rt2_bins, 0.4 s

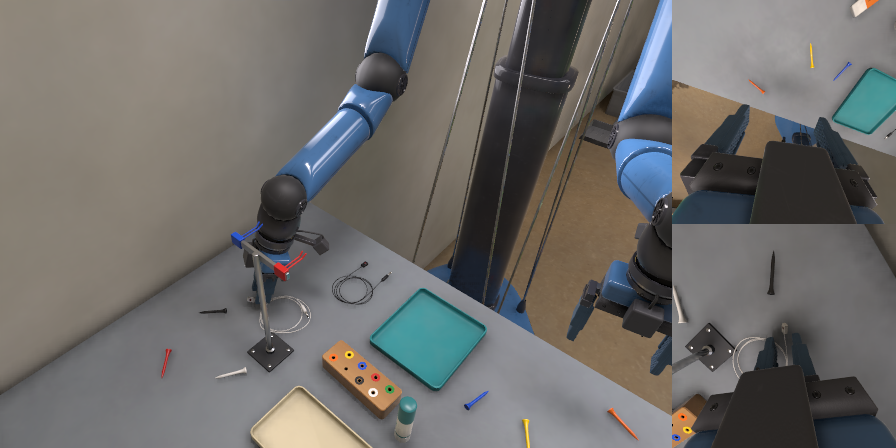R 583 -285 29, 20 -18 -96, -66 -75 0, 24. L 507 280 182, 0 0 -100, 0 -100 0, 94. Camera 1026 148 728, -65 -39 -66, -51 86 0

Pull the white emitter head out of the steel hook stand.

0 114 141 125 148 150 129 190 128 128 128 128 128 128 0
